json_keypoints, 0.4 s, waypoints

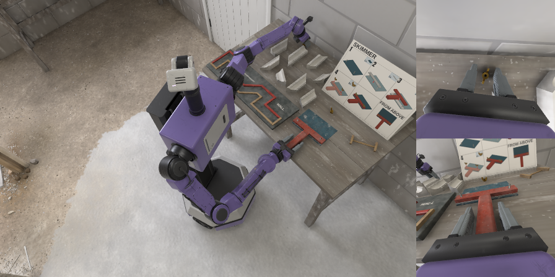R 421 231 868, 35 92 -17, 93 -36 0, 55. L 220 874 869, 25 39 -88, 84 -54 0, 38. Base. Camera 577 -523 2266, -35 36 -87, 86 49 -14
{"right": {"points": [379.0, 121.0, 888.3, 386.3, 244.9, 867.9, 456.3, 218.0, 867.9]}, "left": {"points": [189.3, 826.9, 975.3, 244.0, 858.4, 869.2, 195.0, 889.8, 869.2]}, "base": [0.0, 0.0, 0.000]}

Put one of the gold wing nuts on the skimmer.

{"right": {"points": [378.8, 121.3, 889.4, 411.9, 235.1, 868.0, 430.6, 227.9, 868.0]}, "left": {"points": [189.3, 826.5, 975.8, 228.0, 868.6, 869.8, 211.1, 879.4, 869.9]}, "base": [0.2, 0.0, 0.001]}
